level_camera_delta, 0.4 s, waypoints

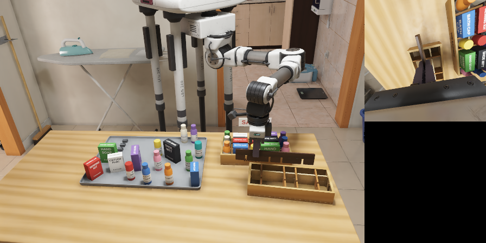R 207 619 861, 0 100 0, 22 0 97, 4. Base. Camera 759, -4 49 87, 100 7 0

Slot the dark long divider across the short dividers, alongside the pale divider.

R547536469500500499496 B500500500
